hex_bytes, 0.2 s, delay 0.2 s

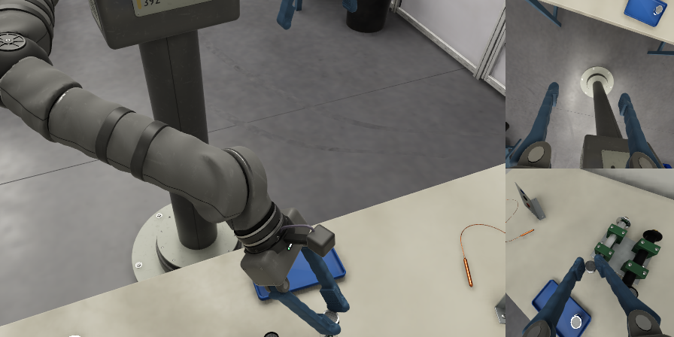R 109 594 287, 57 77 -29, -45 -1 -89, 20. L 116 387 762, 0 100 0, -89 0 -45, 124. Camera 698, 0 72 69, 100 0 0

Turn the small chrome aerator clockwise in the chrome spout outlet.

80180480156980EB38E9A800801800800800801000
